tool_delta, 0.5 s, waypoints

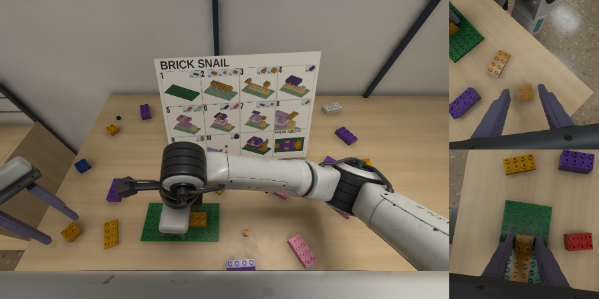R -126 492 142, -26 97 0, 1 0 100, 40. L -383 469 117, 35 91 -25, -58 0 -81, 53. Base. Head 0 54. Camera 521, 0 81 58, 100 0 0

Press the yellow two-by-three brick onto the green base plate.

R498509468498500508499 L500500500500500500499 B500500500
